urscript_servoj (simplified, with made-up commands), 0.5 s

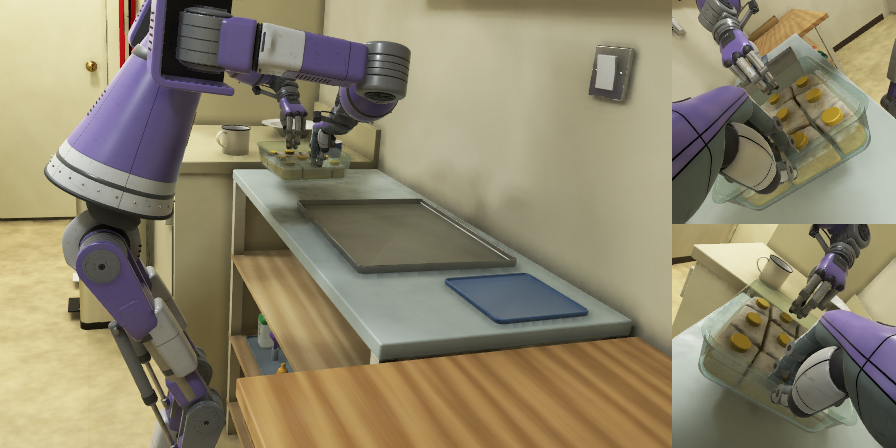R joints 105 13 -107 97 98 -23 -19, 384 181 97, -1 24 -97, -5 97 24, 0, tips 15 42 123, 26 55 126, 7 55 125, -10 42 56. L joints 84 82 -84 78 -37 79 73, 372 401 97, 1 -24 -97, -5 97 -25, 0, tips 16 -42 123, 25 -55 125, 5 -55 125, -10 -41 57. Torso joints 478. Base. Camera -135 -1404 441, 33 90 -29, 94 -32 7
right: servoj([1.8328, 0.2329, -1.8701, 1.6927, 1.7080, -0.3945, -0.3294])
right: rq_move(255)
right: set_thumb([0.015, 0.042, 0.123])
right: set_index([0.026, 0.055, 0.126])
right: set_middle([0.007, 0.055, 0.125])
right: set_ring([-0.010, 0.042, 0.056])
left: servoj([1.4669, 1.4385, -1.4687, 1.3603, -0.6397, 1.3783, 1.2747])
left: rq_move(255)
left: set_thumb([0.016, -0.042, 0.123])
left: set_index([0.025, -0.055, 0.125])
left: set_middle([0.005, -0.055, 0.125])
left: set_ring([-0.010, -0.041, 0.057])
set_torso([0.478])
set_base([0.000, 0.000, 0.0000])

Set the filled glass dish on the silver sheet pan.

right: servoj([1.7899, 0.5298, -1.7884, 1.8183, 1.8514, -0.5001, -0.5980])
right: rq_move(254)
right: set_thumb([0.020, 0.077, 0.102])
right: set_index([0.018, 0.033, 0.115])
right: set_middle([0.004, 0.037, 0.114])
right: set_ring([-0.010, 0.043, 0.056])
left: servoj([1.5060, 1.3769, -1.4580, 1.6066, -0.7169, 1.1752, 1.5011])
left: set_thumb([0.020, -0.076, 0.103])
left: set_index([0.019, -0.035, 0.116])
left: set_middle([0.005, -0.036, 0.113])
set_base([0.000, 0.000, 0.0001])
